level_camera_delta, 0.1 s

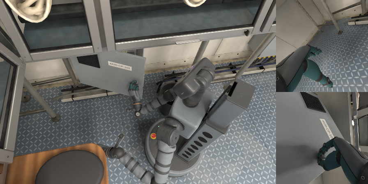R 16 1159 764, 26 0 97, -63 -76 17, 10, tips 14 33 123, 23 50 122, 7 65 125, -10 42 57, -22 41 52. L -196 1232 294, -14 99 4, 95 15 -29, 96, tips 15 12 123, 21 -106 124, 4 -106 125, -13 -107 122, -28 -104 102. Camera 1642, 2 86 51, 100 -3 0

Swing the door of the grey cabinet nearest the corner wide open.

R501494500501501501515t501496501i502521503m499503500r500498505l500500505 L500500500
